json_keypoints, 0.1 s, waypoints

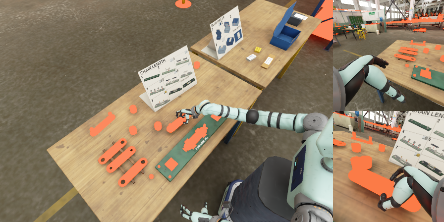R 734 -96 889, 16 49 -86, 95 -32 0, 27, tips 13 13 92, 13 68 92, 5 37 53. L 468 354 1050, 37 -53 -76, -82 -58 0, 81, tips 13 10 103, 18 -89 104, 3 -89 105. Base. Camera 504 533 1916, 27 -52 -81, -88 -47 0
{"right": {"points": [714.6, -154.5, 991.6, 711.8, -88.7, 888.6, 756.1, -103.6, 888.5], "thumb": [13.2, 13.0, 92.0], "index": [12.9, 67.7, 91.6], "middle": [5.1, 36.9, 53.1]}, "left": {"points": [423.6, 417.6, 1141.6, 427.0, 325.3, 1050.0, 509.3, 383.2, 1049.9], "thumb": [12.7, 10.3, 103.3], "index": [17.8, -89.0, 104.3], "middle": [3.4, -89.5, 105.3]}, "base": [0.0, 0.0, 0.000]}

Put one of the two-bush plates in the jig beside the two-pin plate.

{"right": {"points": [715.8, -154.1, 996.1, 718.7, -91.3, 892.6, 749.2, -101.0, 892.5], "thumb": [14.6, 29.5, 86.6], "index": [16.0, 49.6, 85.1], "middle": [5.1, 36.9, 53.0]}, "left": {"points": [424.1, 418.7, 1140.9, 426.8, 325.8, 1049.8, 509.6, 382.9, 1049.6], "thumb": [12.7, 10.2, 103.3]}, "base": [-0.9, 0.2, 0.000]}
